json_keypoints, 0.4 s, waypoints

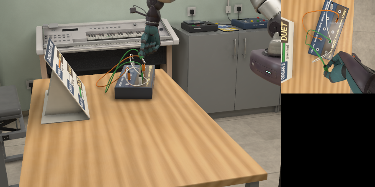R 533 -321 207, 49 57 -66, -33 -58 -75, 1, tips 15 36 124, 16 60 125, 7 45 63, -10 43 56, -22 42 51. Base. Camera 872 1288 615, -19 -92 -34, -98 21 -3
{"arm": {"points": [474.2, -389.1, 286.2, 536.2, -314.6, 214.7, 529.3, -326.6, 199.2], "thumb": [15.0, 36.4, 124.0], "index": [15.5, 59.9, 125.5], "middle": [6.8, 44.6, 63.1], "ring": [-9.9, 43.0, 55.9], "little": [-21.9, 41.5, 50.8]}, "base": [0.0, 0.0, 0.000]}

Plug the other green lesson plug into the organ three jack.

{"arm": {"points": [464.8, -461.8, 288.9, 547.6, -419.4, 212.5, 544.8, -436.5, 202.5], "thumb": [17.1, 56.6, 117.0], "index": [18.7, 39.6, 117.6], "middle": [6.8, 44.6, 62.9], "ring": [-10.0, 43.4, 55.8], "little": [-21.3, 41.1, 51.3]}, "base": [0.1, -0.1, 0.000]}
